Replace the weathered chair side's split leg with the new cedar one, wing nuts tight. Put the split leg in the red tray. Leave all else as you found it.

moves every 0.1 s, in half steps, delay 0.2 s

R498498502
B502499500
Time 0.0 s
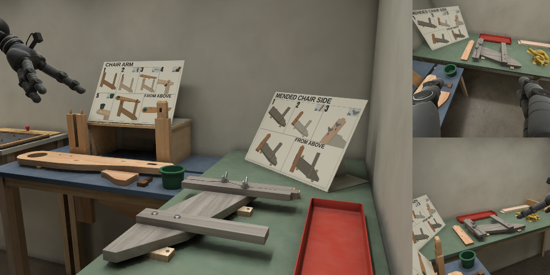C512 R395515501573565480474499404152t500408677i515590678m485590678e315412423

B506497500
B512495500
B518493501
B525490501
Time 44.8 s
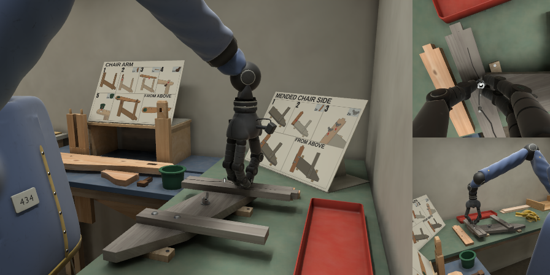C512 R523572470500600500431500427009t500480677i515513678m485512678e457446384

Rt500505498i500499499m500499499
Rt500508497i500497498m500497498
Rm500496498
Rt500506498i500496498m500495498
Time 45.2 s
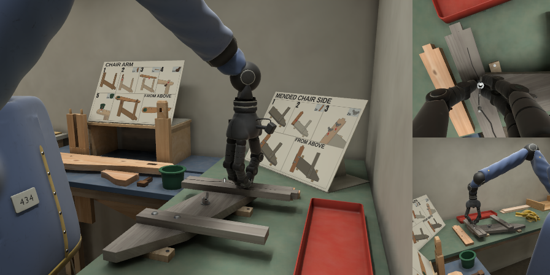C512 R523572470500600500431500427007t500480677i515510678m485510678e457446384

R500498502500496500500
R500498502500472500500
R498498502498446500500e483484522
R498496502498434500500
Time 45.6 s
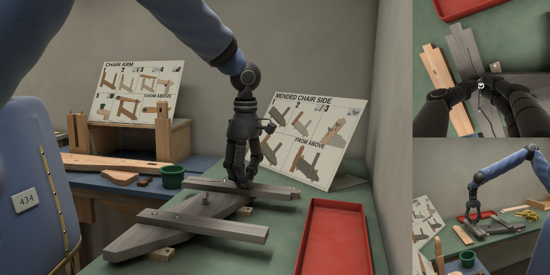C512 R523572470500600500432500426006t500482676i515510678m485510678e457446384

R498496504500434500500
R500492502500450500500
R498486502500468500500
R498476502500484500500
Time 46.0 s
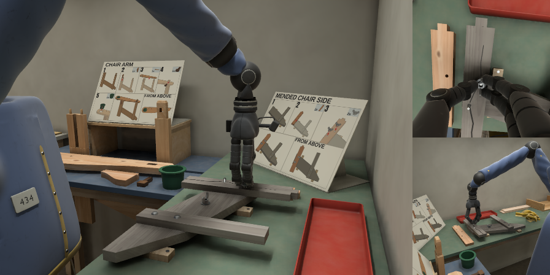C512 R523572470500600499472499404005t500482676i515510678m485510678e453442389

R498470502e486488502
R500472502e488490503
R500478502e492494501
R498486502500500500500
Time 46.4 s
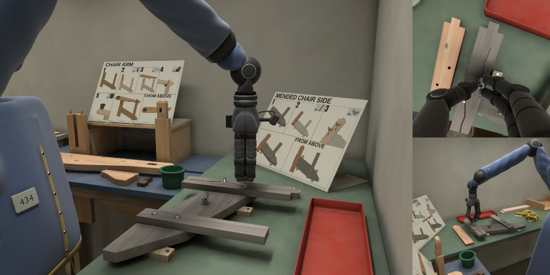C512 R523569470500600500487499401005t500482676i515510678m485510678e449440390

hold
hold
hold
R470498482500540500500
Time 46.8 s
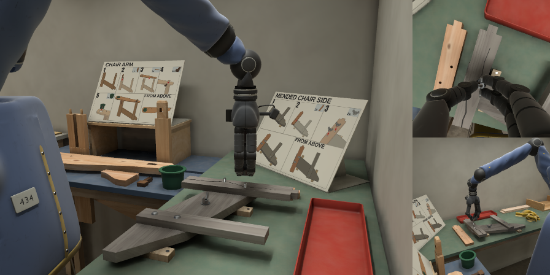C512 R523565470500600500487500401005t500482676i515510678m485510678e447438390

R442498459500580500500
R432496448500594498500e494508411
R433496452500592500500e491510418
R433498456500592502500e491514422
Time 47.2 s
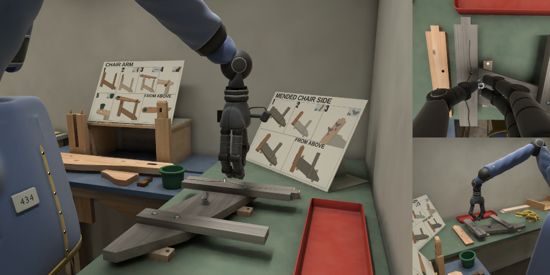C512 R515565463500600500450500413005t500482676i515510678m485510678e447439381

R436500458500590502500e490514426
R437498456500588502500e488514428
R437496454500588502500e486516428
R437502456500588502500e488518432
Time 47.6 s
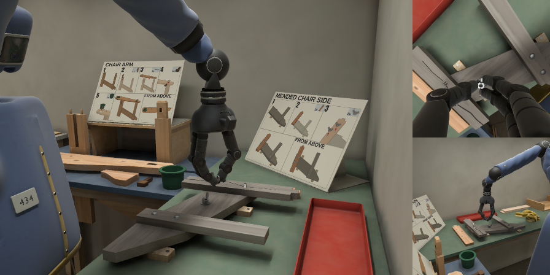C512 R501565453501600500406501466005t500482676i515510678m485510678e444441363

R439510457500584502500e489520438
R455530469498562502500
R477554487500532502500
R492556499500510502500
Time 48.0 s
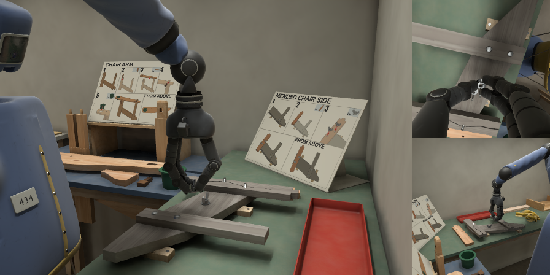C512 R488567442501600500404501529005t500482676i515510678m485510678e440445347

R496540502498502502500
R498518502
R498504502
Re498500498
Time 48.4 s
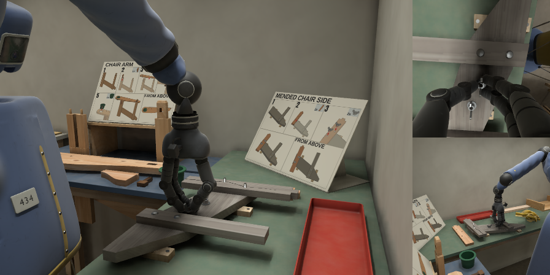C512 R487577441500600499407500537005t500482676i515510678m485510678e446450345

hold
Rt500504499
Rt500502499i500498499m500498499
R498496502t500499500i500501500m500501500
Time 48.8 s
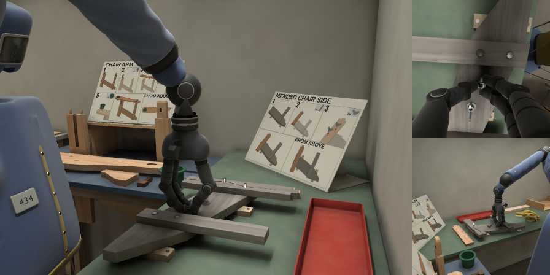C512 R487578441500600500407500537005t500482676i515510678m485510678e446450345

R498494502t500498500i500502500m500502500
Rt500497500i500503500m500503500
R500474504t500496500i500504500m500504500
R502446504t500491500i500512500m500513500
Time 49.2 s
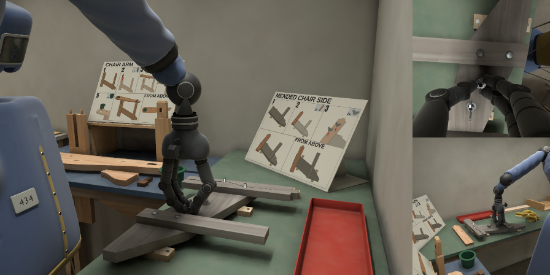C512 R487577441500600499407500537009t500480677i515512678m485511678e446450345

R514438514497482492500t500484500i500520500m500521500e465464520
R533448530490458483500t500478500i500524500m500524500e469452557
R551464546481438476500t500474500i500527500m500527500e481450592
R564482556475426471500t500482500i500521500m500521500e489456609
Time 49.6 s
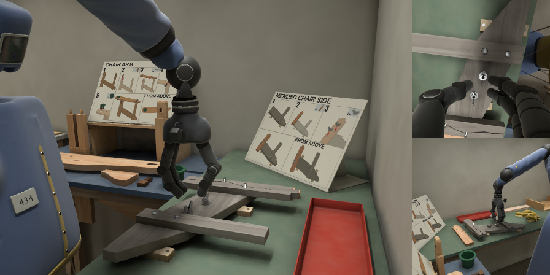C512 R489567443505600498404505528037t500467677i515527678m485527678e441445347

R568492556469422470500t500492500m500513500e492460620
R568496554463422472500e491466628
R570496557457424473500e488472636
R570494559453426474500e486480639
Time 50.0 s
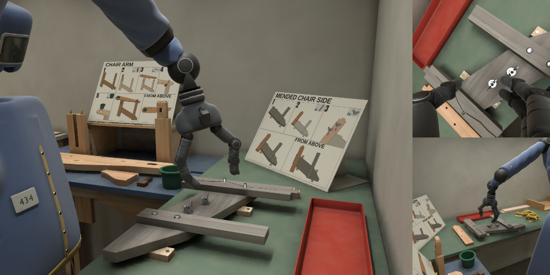C512 R504564454528595488408523470081t500447677i515551678m485550678e438435370

R570496557448428478500e503496629
R568500554444432479500e523514615
R564518538454448482500
R554538518469468488500e543534563
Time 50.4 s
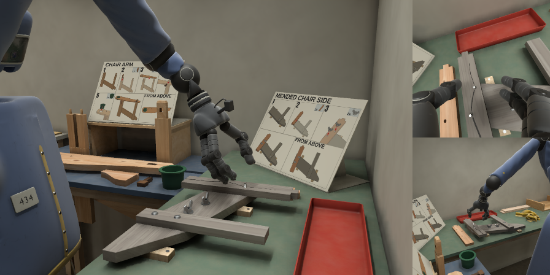C512 R520563466552582478443514419082t500447677i515552678m485551678e436431400

R540550505485484492500e566546520
R527552495e566546500
R515548494e548536502
R506540497
